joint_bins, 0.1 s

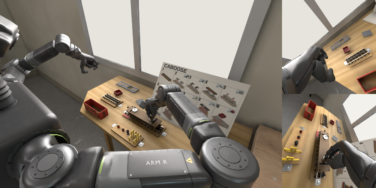R joints 95 52 -94 107 98 -50 -15, 462 -129 82, 2 0 -100, 39 92 1, 0, tips 11 41 123, 23 53 124, 6 52 122, -10 40 61, -21 39 55. L joints 78 73 -52 120 72 -86 43, 446 327 199, 0 0 -100, -100 0 0, 23, tips 17 -20 106, 17 -74 107, 6 -44 74, -10 -40 66, -21 -39 59. Torso joints 263. Base. Camera 26 -451 586, 62 55 -56, 65 -76 -3

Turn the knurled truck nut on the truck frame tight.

130 128 126 138 97 124 180 0 128 127 129 128 129 129 128 128 128 128 128 128 128 128 128 128 128 128 128 128 128 128 63 128 128 128 128 128 128 128 128 128 128 128 128 128 128 128 128 128 128 128
